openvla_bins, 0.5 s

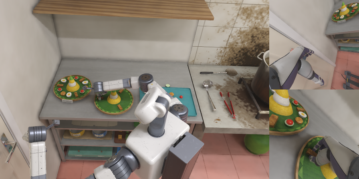R -260 60 1728, -4 74 68, 2 -68 74, 7, tips 16 31 124, 15 61 126, 7 44 67, -10 42 58, -22 40 53. L -493 276 1174, -4 73 68, 72 50 -49, 96, tips 15 12 123, 21 -106 124, 4 -106 125, -13 -107 122, -28 -104 102. Base. Camera 1268, 4 -73 -68

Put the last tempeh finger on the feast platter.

128 128 128 128 128 128 32 127 120 129 127 136 130 128 128 128 128 128 128 128 128 128 128 128 128 128 128 128 255 128 128 128 128 128 128 128 128 128 128 128 128 128 128 128 128 128 128
